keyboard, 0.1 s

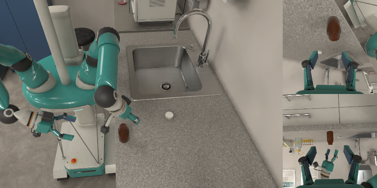R -273 721 521, 86 50 10, -11 0 99, 80. L -43 689 559, 28 88 38, -79 -1 62, 70. Camera 1741, 1 71 71, 100 -1 0

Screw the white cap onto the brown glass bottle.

L> d19 f1 w12 k2 e3 j2
